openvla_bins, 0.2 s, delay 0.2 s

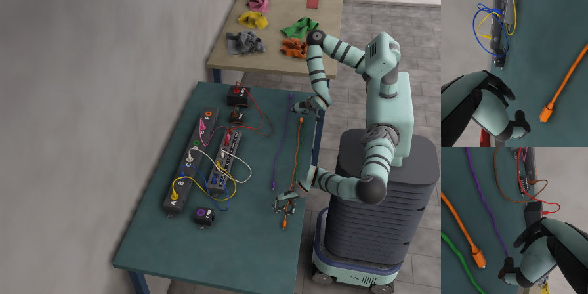R 388 -170 2112, 14 24 96, -97 -16 18, 11, tips 15 23 90, 14 56 92, 5 36 62. L 241 265 1673, -11 97 22, 97 15 -18, 11, tips 14 -22 90, 14 -56 91, 5 -36 62. Base. Camera 2275, -5 -72 -69

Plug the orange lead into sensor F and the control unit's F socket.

130 132 131 129 129 127 36 128 128 128 128 128 128 128 128 128 130 132 130 127 128 128 34 128 128 128 128 128 128 128 128 128 128 128 128
